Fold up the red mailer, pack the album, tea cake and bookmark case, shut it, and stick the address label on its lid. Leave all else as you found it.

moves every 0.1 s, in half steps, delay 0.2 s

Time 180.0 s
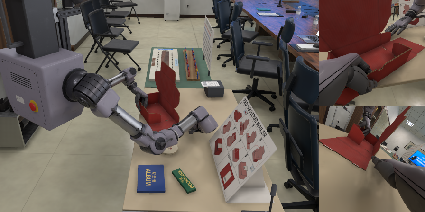C527 R544719587492597522473477593029t555604574i530641599m505653602r480644598l456622585e493670506 L472708641495590456403486483000t515462624i521449625m505451624r489453621l472452610e402656595

R441504514500486500500r500501498
R436502492500484500500
R431502481500482500500i500502497
R422504487500482500500t499501500r500501498 Li498519490m500509495
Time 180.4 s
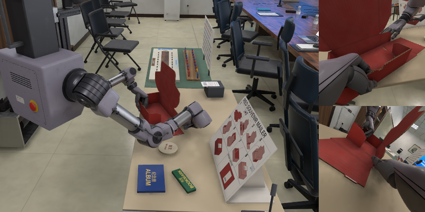C527 R535720597492597521465477591028t555604574i530641600m505653602r480645597l456622585e488671514 L472708641495590456402486483000t515462624i521449625m505451624r489453621l472452610e402656595

R416506505499488502500t493503500i501505493 Lt507459478i499518490m500507496r500504498
R412506521499496502500t487506501i501508490
R410508535497498501500t485507501i501511487 Li499513493
R405510543494498498500i502514484r500503497
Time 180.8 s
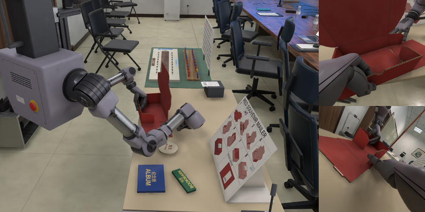C527 R524720593491597522461476589031t570598573i529633608m505653602r480643600l456622585e482677507 L470708643494590457403485482000t507468624i520457622m505455622r489454621l472452610e402656596

R422506549493500496500t496502500i501511486m500501499
R431506555494498498500i501506491m500506494r500503497 Lt516454478
R429510561494494498500t501499500i501507488r500502497
R428510565492488497500t501499500i501507488m500510491
